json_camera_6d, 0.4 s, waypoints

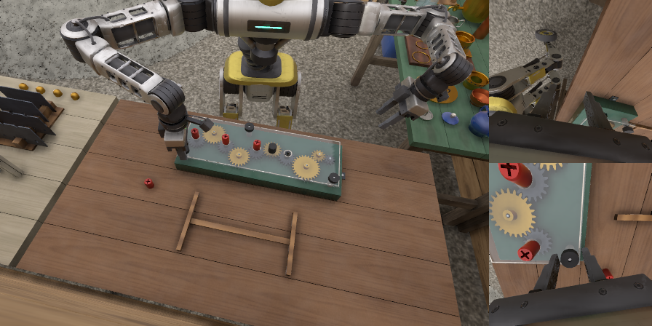R -177 -40 762, -2 51 86, 4 86 -51, 40. L 428 -139 809, -39 43 81, -13 85 -51, 48. Base. Camera 1559, 2 -51 -86
{"right": {"position": [-0.177, -0.040, 0.762], "rotation": [0.999, -0.026, 0.041, 0.043, 0.859, -0.510], "gripper": 0.040}, "left": {"position": [0.428, -0.139, 0.809], "rotation": [0.911, 0.304, 0.278, -0.127, 0.849, -0.513], "gripper": 0.048}, "base": [0.000, 0.000, 0.000]}

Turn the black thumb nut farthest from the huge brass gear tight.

{"right": {"position": [-0.177, -0.040, 0.762], "rotation": [0.982, -0.149, 0.114, 0.186, 0.847, -0.498], "gripper": 0.000}, "left": {"position": [0.428, -0.139, 0.809], "rotation": [0.911, 0.304, 0.279, -0.126, 0.849, -0.513], "gripper": 0.048}, "base": [0.000, 0.000, 0.000]}
